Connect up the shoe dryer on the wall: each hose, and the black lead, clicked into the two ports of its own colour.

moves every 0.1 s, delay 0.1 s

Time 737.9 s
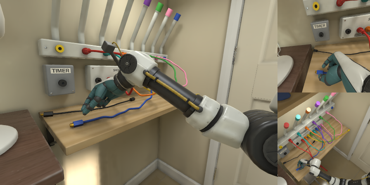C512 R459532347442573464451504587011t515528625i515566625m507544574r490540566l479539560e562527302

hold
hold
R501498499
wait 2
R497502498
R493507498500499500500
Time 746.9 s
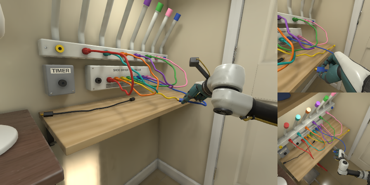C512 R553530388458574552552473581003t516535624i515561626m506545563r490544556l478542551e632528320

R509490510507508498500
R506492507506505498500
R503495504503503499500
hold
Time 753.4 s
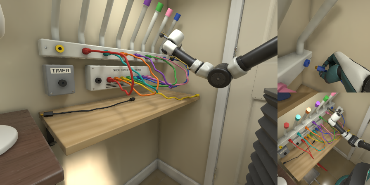C512 R557483492490579561564458565001t517538624i516562626m506545563r490544556l478542551e594502401

R497498502t501537479
R500498500
Rt500531484i508461478m500500499r500500499
Rt499524490i506467485m500501498l500500499
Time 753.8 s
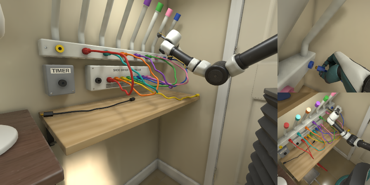C512 R556483493490579561563458565001t517538624i515562626m506545563r490543556l478542551e593501401

Rt497516494i504475490
hold
Rt498518493i504476490m500500501
Rt500523491i502473488l500500501
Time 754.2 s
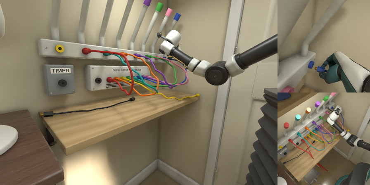C512 R556483493490579561563458565003t514535624i519561626m506546561r490543555l478542550e593501401

R502497498t502527488i500470485m500499501
Rt508531486i498469483r500500501
Rt513534483i503465479
Rt514528488i503471485r499500500l501500500
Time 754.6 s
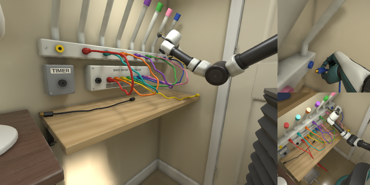C512 R557483493490579561563458565000t506537623i518559625m506545562r490543556l478542551e593501402

Rt515527488i503472486
Rt516532485i505469483
Rt513526490i503476489
Rt509522492i502481492
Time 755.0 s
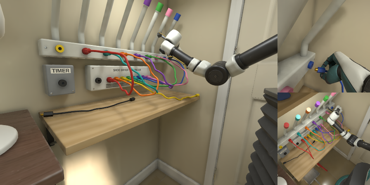C512 R557483493490579561563458565003t514534624i516559625m506545562r489543556l478542551e593501402

Rt503522492
hold
hold
Rt498521492
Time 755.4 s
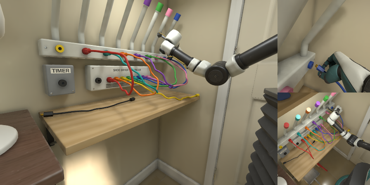C512 R557483493490579561563458565003t520535625i515560625m506545562r489543556l478542551e594501402

hold
hold
hold
Rt497520493i504479492
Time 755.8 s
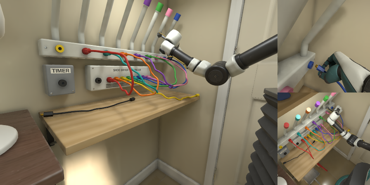C512 R557483493490579561563458565003t519535624i515561625m506545562r489543556l478542551e594501402

hold
hold
hold
hold
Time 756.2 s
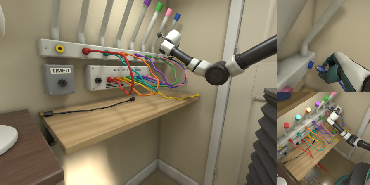C512 R557483493490579561563458565003t516535624i517561626m506545562r489543556l478542551e593501401

hold
hold
hold
hold
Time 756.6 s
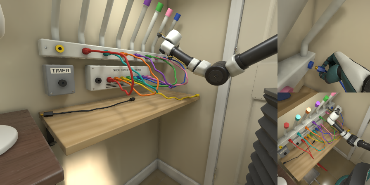C512 R557483493490579561563458565003t515535624i517561626m506545562r489543556l478542551e593501401

Rt502520492i502478491
hold
hold
hold
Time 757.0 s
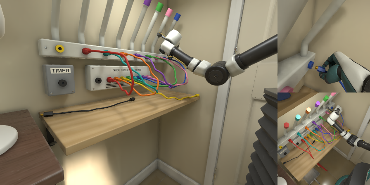C512 R557483493490579561563458565003t516535624i515561626m506545562r489543556l478542551e593501401

hold
hold
hold
hold
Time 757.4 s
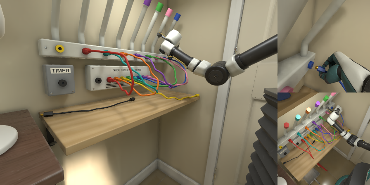C512 R557483493490579561563458565003t516535624i515561626m506545562r489543556l478542551e593501401

hold
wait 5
Rt499520493
hold
hold
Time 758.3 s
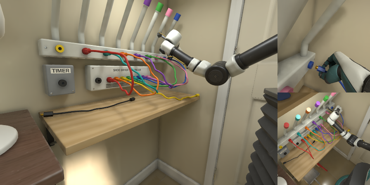C512 R557483493490579561563458565003t516535624i515561625m506545562r489543556l478542551e593501401

hold
hold
hold
hold
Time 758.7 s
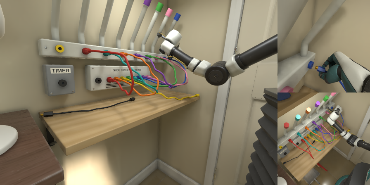C512 R557483493490579561563458565003t516535624i515561625m506545562r489543556l478542551e593501401

hold
hold
hold
hold
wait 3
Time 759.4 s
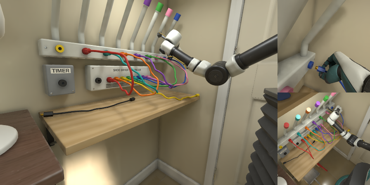C512 R557483493490579561563458565003t516535624i515561625m506545562r489543556l478542551e593501401

hold
hold
hold
Rt498521492
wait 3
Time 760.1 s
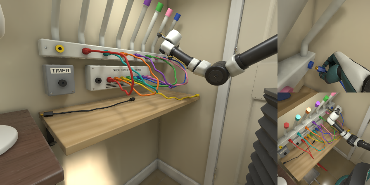C512 R557483493490579561563458565003t514535624i515561626m506545562r489543556l478542551e593501401

hold
Rt502520493
hold
hold
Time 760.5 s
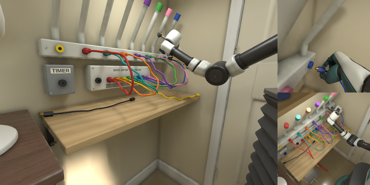C512 R557483493490579561563458565003t513535624i515561626m506545562r489543556l478542551e593501402

hold
hold
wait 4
Rt503521492
hold
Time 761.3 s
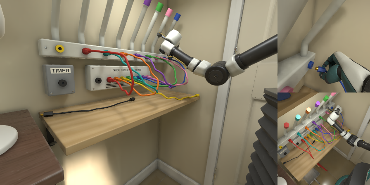C512 R557483493490579561563458565003t514535624i515561625m506545562r489543556l478542551e593501402

hold
hold
hold
hold
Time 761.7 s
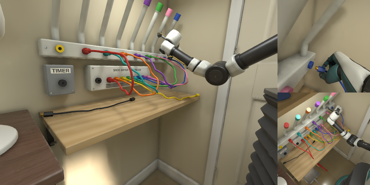C512 R557483493490579561563458565003t515535624i515561626m506545562r489543556l478542551e593501401

hold
hold
hold
hold
hold
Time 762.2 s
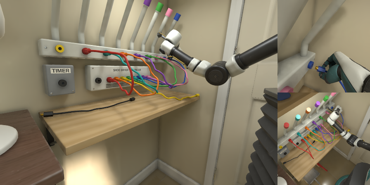C512 R557483493490579561563458565003t515535624i515561626m506545562r489543556l478542551e593501401

hold
R498497501500504499500
R495497503498508499500
R493496504498510499500
R494497503498509499500
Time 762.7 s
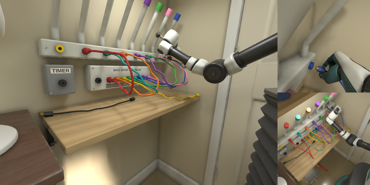C512 R555483495495580560568459561003t515535624i515561626m506545562r489543556l478542551e588497401

R497497501499506499500t502525490i505474489m500500501
Rt502529487i506470486
Rt502528488i506471487
Rt501523491i504476490
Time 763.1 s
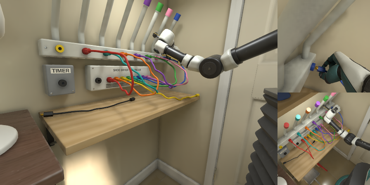C512 R555482495499581559571459557002t515535624i516561626m506545563r489543556l478542551e586493401

Rt501526489i505472487
Rt502530486i503468484
Rt508533484i499466481
Rt514536481i504463478
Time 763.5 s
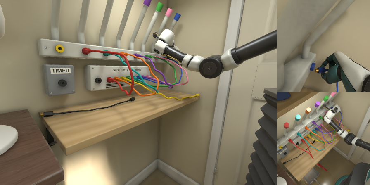C512 R554482495499581559571459557000t507537623i517560625m506545563r489543556l478542551e586494401

Rt516540478i507460475
Rt517540477
hold
hold
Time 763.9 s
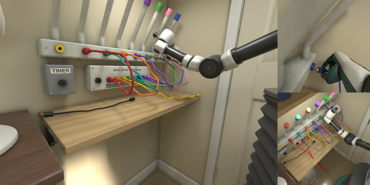C512 R555482495499581559571459558001t510537623i516561625m506545563r489543556l478542551e586494401

hold
hold
Rt508538478
hold
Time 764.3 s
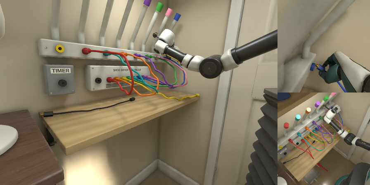C512 R555482495499581559571459558000t521539623i515563626m506545563r489543556l478542551e586494401

Rt500536480i510457474
hold
hold
Rt495535480i510456473
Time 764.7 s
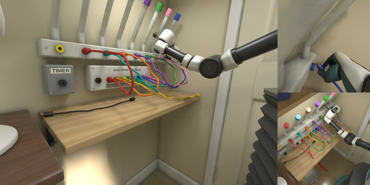C512 R555482495499581559571459558000t525540623i515563626m506545563r489543556l478542551e586494401

hold
Rt494534481
hold
hold
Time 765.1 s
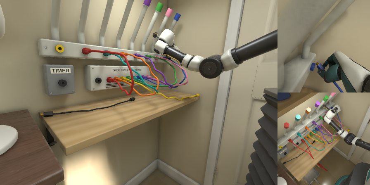C512 R555482495499581559571459558000t524540623i515563626m506545563r489543556l478542551e586494401

Rt493534481i510455472
hold
Rt492534481
hold
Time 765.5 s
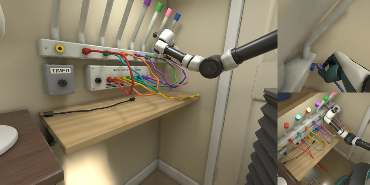C512 R555482495499581559571459558000t520540623i515564626m506545563r489543556l478542551e586494401

hold
Rt497534481i510453471
hold
hold
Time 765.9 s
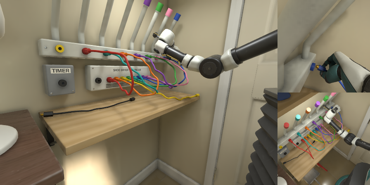C512 R555482495499581559571459557000t510540623i516564626m506545563r489543556l478542551e586494401

hold
Rt510533483
Rt516531484
Rt524533483i506468479
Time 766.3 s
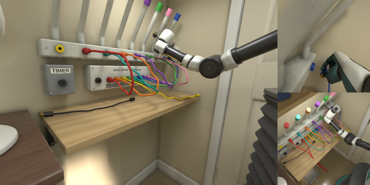C512 R554482495499581559571459558000t507558615i522526606m506546562r489543556l478542551e586494401

Rt512517490i499502505
Ri498505508
Rt506481511i494528519m500497512r501497510l501497509
Ri495524515
